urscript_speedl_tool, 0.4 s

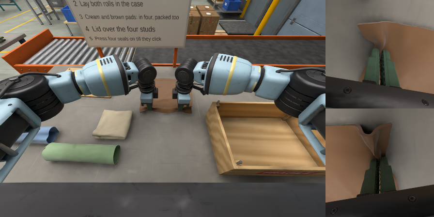R 87 459 353, 0 100 -2, -2 -2 -100, 4. L -65 459 359, 0 100 0, 2 0 100, 4. Base. Head 0 53. Camera 479, 0 80 60, 100 0 0

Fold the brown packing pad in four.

speedl(in_tool([-0.002, 0.137, 0.002, 0.00, 0.00, 0.00]), a=5) # right
rq_move(246) # right
speedl(in_tool([0.000, -0.137, 0.001, 0.00, 0.00, 0.00]), a=5) # left
rq_move(245) # left
set_base([0.000, 0.000, 0.000])
set_head([0.00, 0.00])
